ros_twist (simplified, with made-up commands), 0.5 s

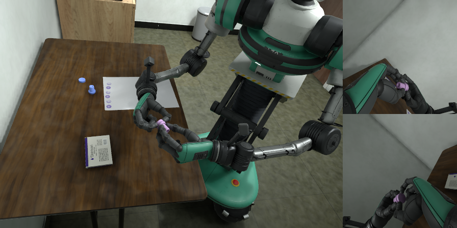R 562 -129 167, 17 98 -1, 98 -17 -1, 10, tips 16 30 105, 21 65 105, 6 45 63, -10 43 56, -22 42 51. L 565 -118 169, -15 -99 -1, -99 15 0, 10, tips 13 -33 123, 24 -58 124, 6 -59 124, -10 -43 56, -22 -42 51. Camera 965 86 655, -65 -32 -69, -57 81 16

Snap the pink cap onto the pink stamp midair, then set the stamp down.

right_twist: {linear: {x: -0.003, y: -0.017, z: -0.002}, angular: {x: 0.00, y: 0.00, z: 0.00}}
right_gripper: {position: 0.000}
right_thumb: {thumb_x: -0.001, thumb_y: -0.009, thumb_z: 0.005}
right_index: {index_x: -0.003, index_y: 0.009, index_z: 0.007}
right_middle: {middle_x: 0.000, middle_y: 0.000, middle_z: 0.000}
right_ring: {ring_x: 0.000, ring_y: 0.000, ring_z: 0.000}
right_little: {little_x: 0.000, little_y: 0.000, little_z: 0.000}
left_twist: {linear: {x: 0.003, y: 0.015, z: 0.000}, angular: {x: 0.00, y: 0.00, z: 0.00}}
left_gripper: {position: 0.000}
left_thumb: {thumb_x: 0.000, thumb_y: 0.000, thumb_z: 0.000}
left_index: {index_x: 0.000, index_y: 0.000, index_z: 0.000}
left_middle: {middle_x: 0.000, middle_y: 0.000, middle_z: 0.000}
left_ring: {ring_x: 0.000, ring_y: 0.000, ring_z: 0.000}
left_little: {little_x: 0.000, little_y: 0.000, little_z: 0.000}
